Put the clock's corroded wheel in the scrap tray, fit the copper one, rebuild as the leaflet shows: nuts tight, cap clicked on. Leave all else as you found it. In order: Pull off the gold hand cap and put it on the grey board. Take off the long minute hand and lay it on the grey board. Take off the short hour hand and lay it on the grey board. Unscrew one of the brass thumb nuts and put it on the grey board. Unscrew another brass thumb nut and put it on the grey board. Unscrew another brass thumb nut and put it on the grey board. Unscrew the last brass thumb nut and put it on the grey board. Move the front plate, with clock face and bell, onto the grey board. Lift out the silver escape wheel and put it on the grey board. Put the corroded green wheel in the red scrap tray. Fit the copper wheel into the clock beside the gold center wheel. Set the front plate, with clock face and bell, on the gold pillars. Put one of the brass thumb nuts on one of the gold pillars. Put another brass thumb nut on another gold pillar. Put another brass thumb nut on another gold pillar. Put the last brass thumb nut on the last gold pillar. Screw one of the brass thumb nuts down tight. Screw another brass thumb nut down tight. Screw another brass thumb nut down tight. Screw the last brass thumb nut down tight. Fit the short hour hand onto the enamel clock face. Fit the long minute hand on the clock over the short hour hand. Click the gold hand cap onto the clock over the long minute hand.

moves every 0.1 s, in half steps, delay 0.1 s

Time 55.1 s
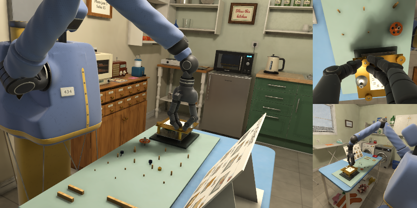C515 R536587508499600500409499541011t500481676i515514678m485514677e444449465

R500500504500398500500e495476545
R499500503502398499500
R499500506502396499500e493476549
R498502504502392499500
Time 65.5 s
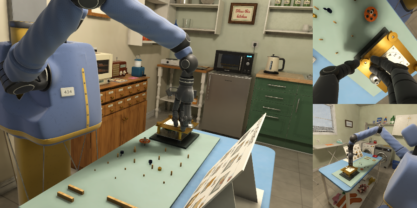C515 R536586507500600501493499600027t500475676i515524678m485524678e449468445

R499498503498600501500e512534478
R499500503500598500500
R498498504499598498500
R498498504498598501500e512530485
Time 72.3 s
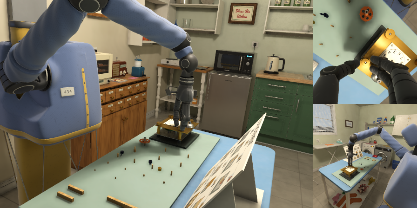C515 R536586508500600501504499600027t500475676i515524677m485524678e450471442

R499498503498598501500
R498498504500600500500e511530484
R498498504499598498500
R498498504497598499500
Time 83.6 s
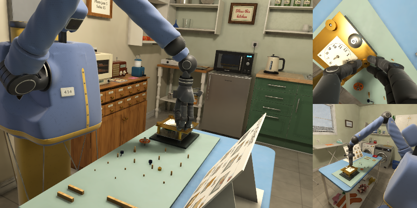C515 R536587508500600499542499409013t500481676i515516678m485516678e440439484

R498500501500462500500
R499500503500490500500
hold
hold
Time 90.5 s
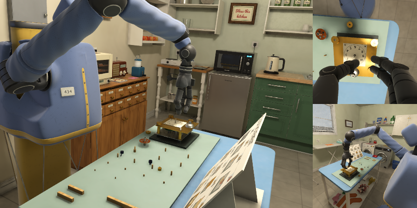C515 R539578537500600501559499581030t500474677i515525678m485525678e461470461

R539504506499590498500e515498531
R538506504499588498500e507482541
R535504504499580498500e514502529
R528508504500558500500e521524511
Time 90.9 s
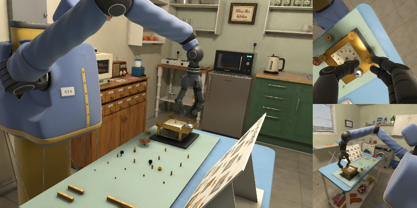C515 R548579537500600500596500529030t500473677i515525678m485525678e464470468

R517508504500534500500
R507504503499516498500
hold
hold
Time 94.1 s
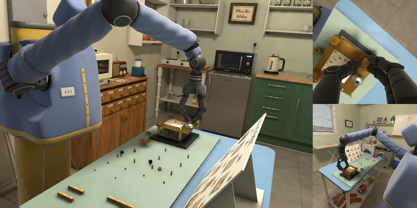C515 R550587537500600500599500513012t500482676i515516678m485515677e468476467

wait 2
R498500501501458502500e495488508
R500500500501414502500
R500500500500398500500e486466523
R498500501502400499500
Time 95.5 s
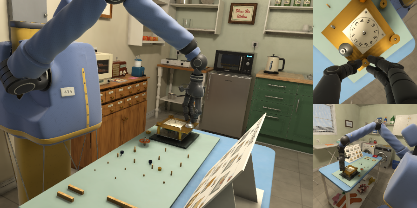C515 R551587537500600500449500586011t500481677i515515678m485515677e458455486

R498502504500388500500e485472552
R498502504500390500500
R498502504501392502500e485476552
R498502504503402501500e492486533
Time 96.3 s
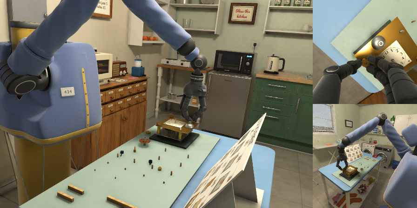C515 R551587538500600500408500462011t500481677i515515678m485515677e453447499

R497502502500414500500e505506497
R495502503500414500500e504504502
R497502502501414502500e504504500
R497502502501416502500e504504500
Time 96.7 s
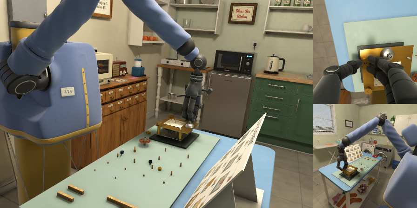C515 R551587538500600500449500414011t500481677i515515678m485515677e453447499

R497502502500416500500e504504495
R496502500500414500500e505508490
R496502500500414500500t500505498m500499500e506506494
R496502500500414500500t500503499i500498499e503504498
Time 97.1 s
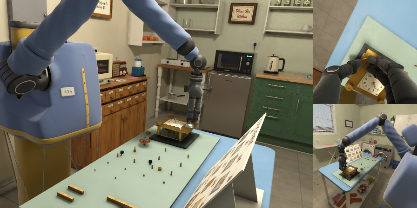C515 R550587538500600500518500402011t500481677i515515678m485515677e453447498

R496502500500414500500t500501500i500499500m500499500e503504498
R497502499501416502500t500498500i500501500m500501500e503502501
R497502499501444502500t500497500i500502500m500503500e504504500
R498500501500484500500t500496500i500504500m500504500e508510486
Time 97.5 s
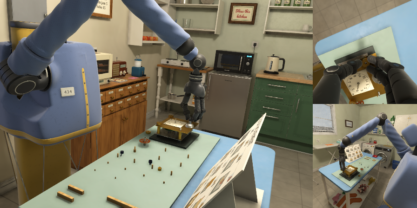C515 R550587538500600500572500431013t500480677i515516678m485515677e453447499

R498496501500534500500t500494500i500507500m500507500e517524459
R499494503500574500500i500507500m500508501
R501494502499598498500t500497500i500505500
R501496502497606499500i500502500m500503501
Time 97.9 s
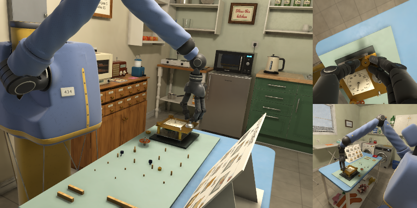C515 R550587538500600501554500416025t500475677i515522678m485521677e455450492

R499496503498608501500
R499498503498610501500
R501498502497608499500
R501500502498608501500
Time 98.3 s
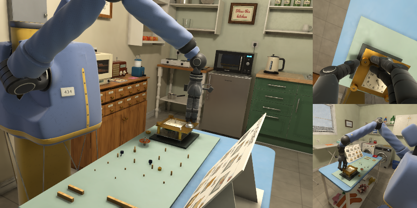C515 R550586538500600500476500403028t500474677i515524678m485524678e459457482

R501500502498606501500
R500498500498606501500
R498498501497600499500
R499498503497592499500e515528483
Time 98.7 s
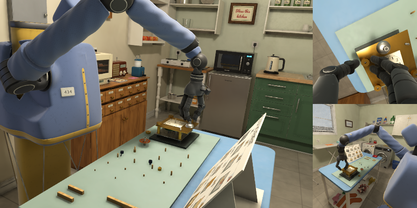C515 R551586538500600500409500459028t500474677i515524678m485524678e465469472

R499498503499586498500e509516492
R498498501500590500500
R498498501498598501500
R502498499498600501500
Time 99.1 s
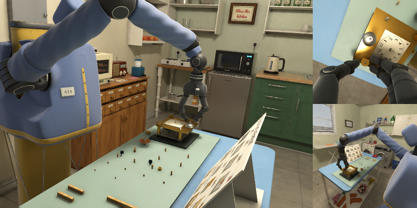C515 R550586538500600500401500517028t500474677i515524678m485524678e466472470

R498500501500600500500e516536480
R497498499499600498500
R497498502498598501500
R498498504498598501500
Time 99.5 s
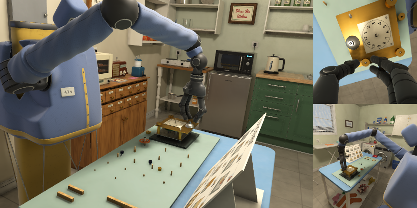C515 R551586537500600500440500580028t500474677i515524678m485524678e469479465

R498500501498600501500
R498498501500598500500e510530486
R497498502500592500500
R497498502497588499500e504508500
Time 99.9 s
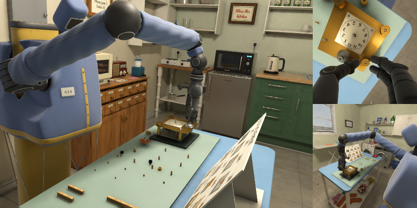C515 R550586537500600501518499598028t500474677i515524678m485524678e472488461

R497498502498592501500e500496504
R498496504500594500500
R499500503500596500500e504512495
R498502501500594500500
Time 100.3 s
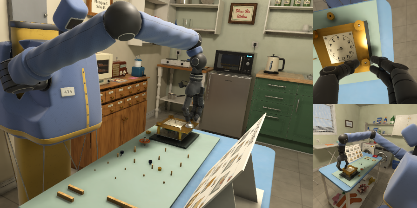C515 R550586537500600501570500571028t500474677i515524678m485524678e472488461

R498500504499590498500t500503500i500497500m500496500e499492506
R498502504499592498500t500505500i500495500m500494500e499492506
R499500506500594500500t500505500
R499502503500568500500t500505500i500495500m500494500
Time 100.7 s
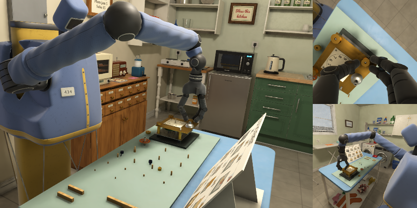C515 R550587538501600500600499500021t500477677i515521678m485521678e473489461

R500502500500530500500t500505500i500495500m500494500
Rt500502500i500495500m500494500
Rt500499500i500495500m500494500
R499498503t500503499i500499500m500497499
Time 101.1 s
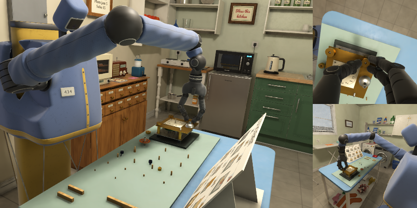C515 R550587538500600501598500478014t500480677i515517678m485516679e473490460

R499498503500472500500t500506498i500497499m500495498e487462517
R498500501500434500500t500510497i500496498m500494497e480442524
R498498501500412500500t500509497
R498498501500404500500i500495498m500494497e488470515
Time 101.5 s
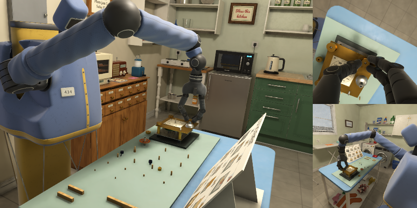C515 R550587538500600500600500501012t500481677i515516678m485515679e471483463

R500498500500402500500m500493497
R500498500500400500500e488468519
R501498502501402502500
R499500503501406502500e489472521
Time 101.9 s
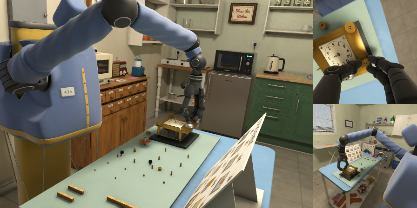C515 R550587537500600500567500574011t500482677i515516678m485515678e468474468

R499500503502412499500
R498500501502410499500
R499498503500404500500
R499500503500398500500
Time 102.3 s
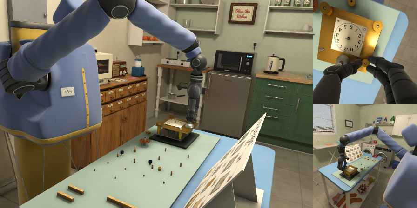C515 R550587537500600500504500600011t500482677i515516678m485515678e465468473

R499500503500398500500
R499500503503396501500
R499500503503396501500e486468535
R498500504500394500500
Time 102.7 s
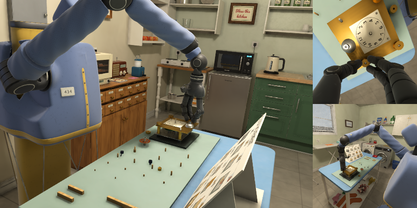C515 R551587537499600500441500581011t500481677i515515678m485515678e463463477

R498500504500392500500
R498500504502392499500
R498500504502390499500e483470544
R497500502500390500500
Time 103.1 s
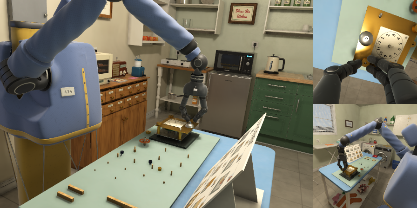C515 R551587538500600500400500503011t500481677i515515678m485514678e457453489

R497500502500390500500
R497502502503392501500e485476547
R497502502503402501500e491484534
R497500502500410500500e500500507
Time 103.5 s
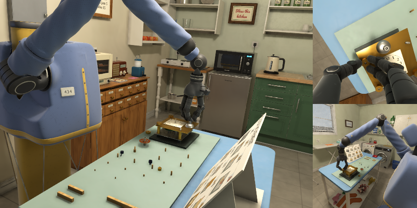C515 R551587538500600500429500429011t500481677i515515678m485514678e454447500

R497502502500414500500e507508489
R496502500502416499500e505506492
R496500500500416500500e505504492
R496500500500416500500e504504500
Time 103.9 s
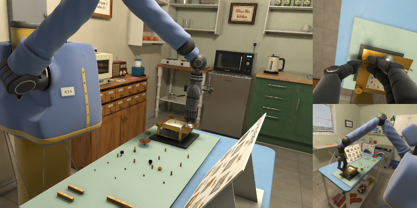C515 R551587538500600500478500402011t500481677i515515678m485514678e453447499

R497502499501416502500e505504497
R496502500500416500500t500505498i500497499m500497499e504504500
R497502499500416500500t500501500i500499500m500499500e503504498
R497502499500416500500t500499500i500501500m500501500e502504503
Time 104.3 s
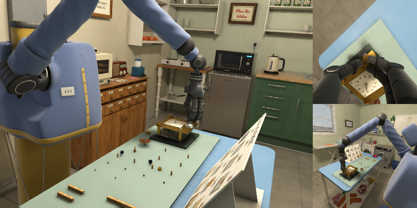C515 R550587538501600500548499412012t500481677i515516678m485515678e453447499

R498500501500442500500t500498500i500503500m500502500e503504498
R498498501500482500500t500497500i500504500m500504500
R498496501500530500500t500495500i500506500m500508500e514518470
R499494503500576500500t500494500i500506500m500509500
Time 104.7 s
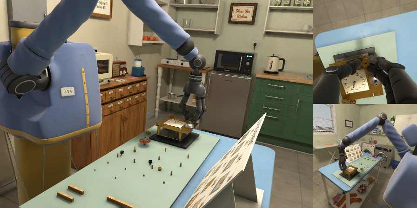C515 R550587538501600500574499432016t500479677i515518678m485517678e453447498

R501494502500602500500t500497500m500506500
R502496503498608501500
R500496504498610501500
R498498504497610499500
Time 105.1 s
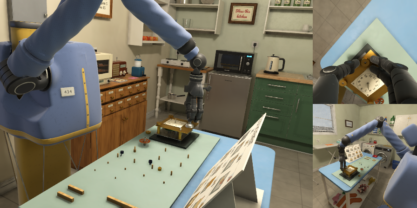C515 R550586538500600500515500401028t500474677i515524678m485524678e457453488

R500498500497610499500
R501498502498608501500e524540466
R501500502500606500500
R501498502497604499500
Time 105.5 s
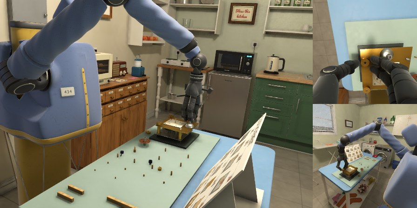C515 R551586538500600500430500429028t500474677i515524678m485524678e462463477

R500498500498598501500
R499498503498590501500e517532482
R498500501498586501500e511518491
R498498501497592499500
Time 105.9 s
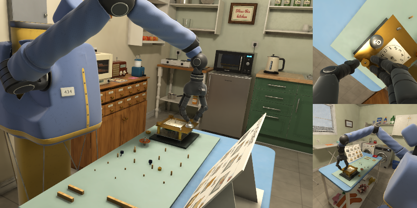C515 R551586538500600500400500493028t500474677i515524678m485524678e466469472

R498498501497598499500
R497500499500602500500e517540478
R499498498500598500500
R498496501498598501500
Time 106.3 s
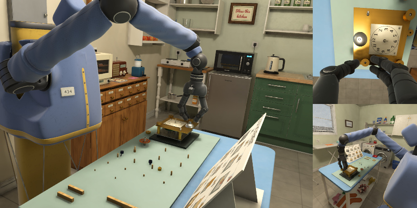C515 R551586537500600500416500554028t500474677i515524678m485525678e468475468

R498498504498598501500
R497500502498598501500e515536483
R497500499497600499500
R498496501499598498500
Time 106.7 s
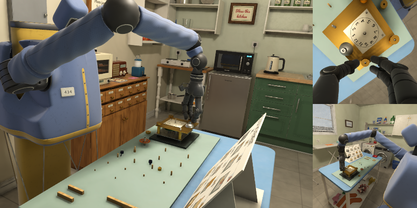C515 R550586537500600500484499599028t500474677i515524678m485525678e471484463

R498498504500598500500e511532488
R498498501500598500500e508520495
R498500504498594501500e501500502
R498498504500588500500e501500502
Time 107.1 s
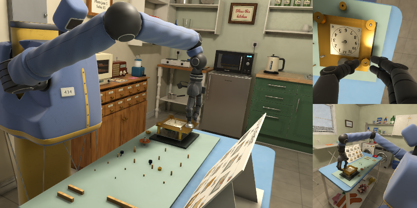C515 R550586537500600501547499588028t500474677i515524678m485525678e472488461

R498498504500588500500
R498500501500588500500e505514497
R498502501500588500500t500505500i500496500m500495500
R498500504499586498500t500506500i500495500e504506500
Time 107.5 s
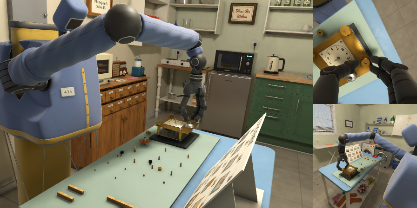C515 R550587537500600501591500540028t500474677i515524678m485525678e473489461

R498502504498586501500m500495500e500492507
R499500506500568500500t500506500i500495500m500495500
R499500503500534500500t500506500i500495500m500495500
Rt500501500i500495500m500495500
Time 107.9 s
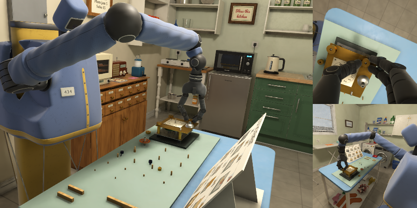C515 R550587538500600500598500482017t500480677i515519678m485519678e473488461

Rt500502499i500499500m500499499
Rt500505498i500498499m500497499
R499500503499478498500t500509497i500497498m500496498e490470514
R498500501500442500500t500510496i500495498m500494498e482446523
